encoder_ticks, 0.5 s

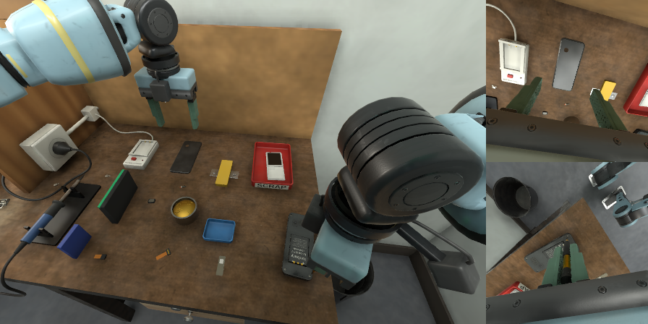R joints 127 31 -81 129 97 -96 33, 370 -89 89, 0 1 -100, -91 41 1, 12. L joints 135 30 -93 69 98 -95 39, 641 226 117, -1 0 -100, 1 -100 0, 76. Torso joints 268. Base. Head 8 45. Camera 236 11 411, 70 10 -71, 14 -99 0
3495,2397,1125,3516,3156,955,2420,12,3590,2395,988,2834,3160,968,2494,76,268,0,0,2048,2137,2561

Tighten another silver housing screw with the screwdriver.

3469,2392,1151,3514,3148,928,1732,0,3590,2395,988,2834,3160,968,2494,76,268,0,0,2048,2137,2561
